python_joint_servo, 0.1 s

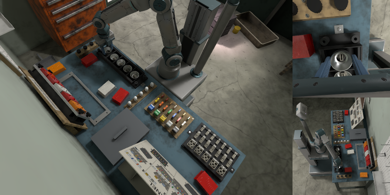R joints 33 12 -22 114 5 55 -148, 313 -330 45, -1 0 -100, -100 -1 1, 52. Torso joints 367. Base. Camera 713 376 873, -36 -30 -88, -71 70 5
arm.servo_j([0.576, 0.211, -0.381, 1.998, 0.089, 0.957, -2.580])
arm.gripper.move(0.052)
torso.move(0.367)
base.move(0.000, 0.000, 0.000)

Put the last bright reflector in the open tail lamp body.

arm.servo_j([0.580, 0.226, -0.378, 2.012, 0.097, 0.927, -2.586])
arm.gripper.move(0.046)
base.move(0.000, 0.000, -0.001)
